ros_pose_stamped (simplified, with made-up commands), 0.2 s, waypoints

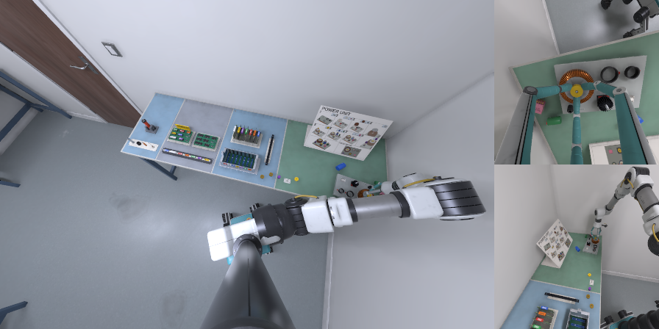R 11 -784 928, 0 0 -100, 96 29 0, 20, tips 0 -16 199, 15 8 199, -14 8 199. Base. Camera 30 -29 1928, 35 -9 -93, -27 -96 -1
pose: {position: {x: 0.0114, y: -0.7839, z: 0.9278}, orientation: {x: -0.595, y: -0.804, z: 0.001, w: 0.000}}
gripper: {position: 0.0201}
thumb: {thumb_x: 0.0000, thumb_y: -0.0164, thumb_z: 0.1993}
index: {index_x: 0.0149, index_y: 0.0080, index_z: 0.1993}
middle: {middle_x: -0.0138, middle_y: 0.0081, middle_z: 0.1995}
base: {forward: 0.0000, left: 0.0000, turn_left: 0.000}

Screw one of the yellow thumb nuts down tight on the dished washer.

pose: {position: {x: 0.0127, y: -0.7840, z: 0.9284}, orientation: {x: -0.792, y: -0.611, z: 0.000, w: 0.001}}
gripper: {position: 0.0051}
thumb: {thumb_x: 0.0000, thumb_y: -0.0052, thumb_z: 0.1957}
index: {index_x: 0.0009, index_y: 0.0009, index_z: 0.1943}
middle: {middle_x: -0.0012, middle_y: -0.0014, middle_z: 0.1944}
